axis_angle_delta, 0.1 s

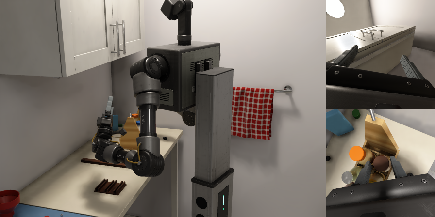R 523 -271 156, 46 -29 -84, -53 -85 1, 49. L 303 239 378, 26 -59 77, 56 -55 -62, 110. Base. Camera -868 1392 824, 58 -77 -28, -80 -60 -1

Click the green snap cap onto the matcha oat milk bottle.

right position: 0.2 0.0 1.3; rotation: 0.68 -0.71 0.18 0.1
left position: 0.0 0.0 0.0
base: 0.0 0.0 0.0
